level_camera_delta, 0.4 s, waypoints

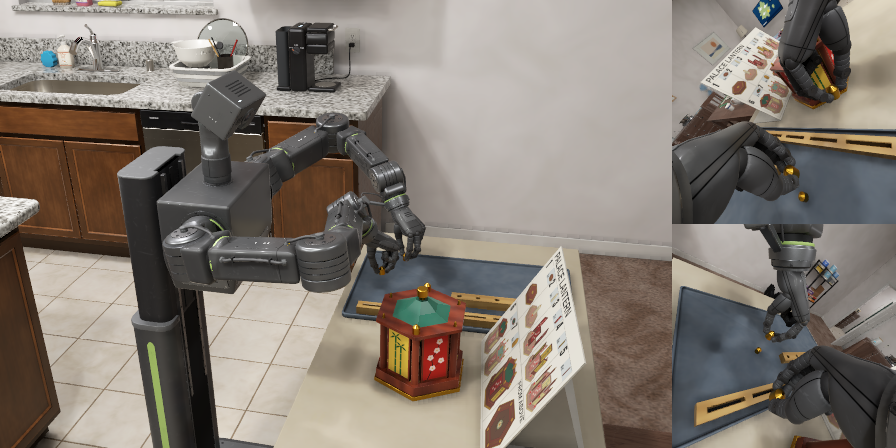R 94 834 1505, 1 100 0, 89 -1 45, 9, tips 13 28 105, 20 49 105, 5 49 105, -8 35 48, -18 34 44. L 160 849 1603, -1 100 0, -59 -1 80, 10, tips 13 -27 105, 20 -49 106, 6 -50 105, -9 -34 49, -18 -34 45. Base. Camera 979, -1 43 90, 100 2 0

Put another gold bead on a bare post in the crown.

R512456386499500501491t501508498i499496499m501496498r500500500l501499501 L512439403499500500490t501492498i499505499m500503499r500500500l500499499 B500500500
